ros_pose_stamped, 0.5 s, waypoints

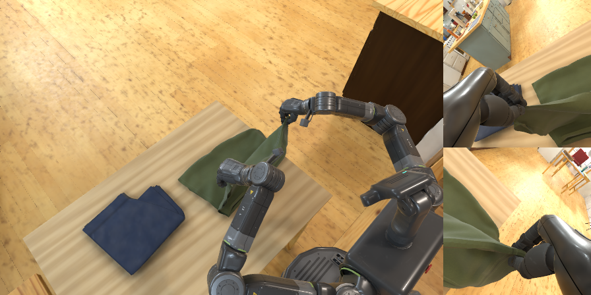R 623 -194 916, 8 2 -100, 98 16 8, 0, tips 14 38 124, 21 49 125, 5 48 125, -13 47 122, -28 49 109. L 560 185 1014, 14 3 -99, -97 -18 -14, 0, tips 15 -44 124, 22 -52 126, 4 -51 124, -13 -47 122, -28 -49 109. Base. Camera 229 533 1965, 39 -37 -85, -69 -72 -1
right_pose: {position: {x: 0.6230, y: -0.1938, z: 0.9156}, orientation: {x: 0.649, y: 0.760, z: 0.032, w: 0.025}}
right_gripper: {position: 0.0000}
right_thumb: {thumb_x: 0.0142, thumb_y: 0.0376, thumb_z: 0.1243}
right_index: {index_x: 0.0213, index_y: 0.0490, index_z: 0.1253}
right_middle: {middle_x: 0.0047, middle_y: 0.0481, middle_z: 0.1252}
right_ring: {ring_x: -0.0126, ring_y: 0.0468, ring_z: 0.1218}
right_little: {little_x: -0.0278, little_y: 0.0494, little_z: 0.1093}
left_pose: {position: {x: 0.5603, y: 0.1845, z: 1.0139}, orientation: {x: -0.767, y: 0.638, z: -0.044, w: 0.057}}
left_gripper: {position: 0.0000}
left_thumb: {thumb_x: 0.0147, thumb_y: -0.0443, thumb_z: 0.1239}
left_index: {index_x: 0.0222, index_y: -0.0522, index_z: 0.1263}
left_middle: {middle_x: 0.0036, middle_y: -0.0515, middle_z: 0.1240}
left_ring: {ring_x: -0.0130, ring_y: -0.0467, ring_z: 0.1218}
left_little: {little_x: -0.0279, little_y: -0.0491, little_z: 0.1094}
base: {forward: 0.0000, left: 0.0000, turn_left: 0.000}

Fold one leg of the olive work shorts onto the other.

right_pose: {position: {x: 0.6394, y: -0.1911, z: 0.9039}, orientation: {x: 0.653, y: 0.757, z: 0.020, w: 0.017}}
right_thumb: {thumb_x: 0.0215, thumb_y: 0.0805, thumb_z: 0.0984}
right_index: {index_x: 0.0174, index_y: 0.0240, index_z: 0.1112}
right_middle: {middle_x: 0.0051, middle_y: 0.0349, middle_z: 0.1177}
right_ring: {ring_x: -0.0125, ring_y: 0.0464, ring_z: 0.1217}
right_little: {little_x: -0.0277, little_y: 0.0494, little_z: 0.1093}
left_pose: {position: {x: 0.6026, y: 0.1902, z: 0.9855}, orientation: {x: -0.769, y: 0.637, z: -0.033, w: 0.044}}
left_thumb: {thumb_x: 0.0216, thumb_y: -0.0850, thumb_z: 0.0981}
left_index: {index_x: 0.0179, index_y: -0.0247, index_z: 0.1121}
left_middle: {middle_x: 0.0051, middle_y: -0.0423, middle_z: 0.1196}
left_ring: {ring_x: -0.0130, ring_y: -0.0466, ring_z: 0.1217}
left_little: {little_x: -0.0279, little_y: -0.0490, little_z: 0.1094}
